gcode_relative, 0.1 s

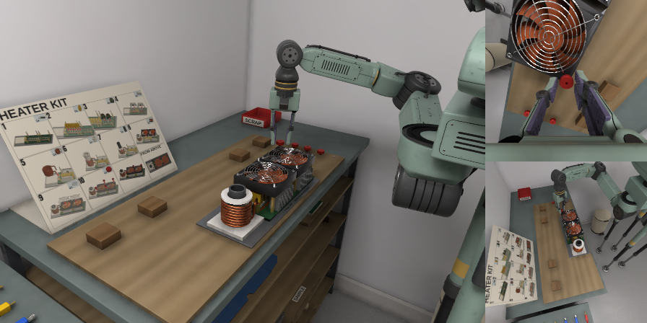R 645 -171 131, 1 -1 -100, 90 44 0, 30. Base. Camera 183 724 514, 50 -75 -42, -82 -57 4

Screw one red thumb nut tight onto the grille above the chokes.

G91 G1 X-0.2 Y0.3 Z-0.2 A0.2 B0.0 C12.9 S30.2
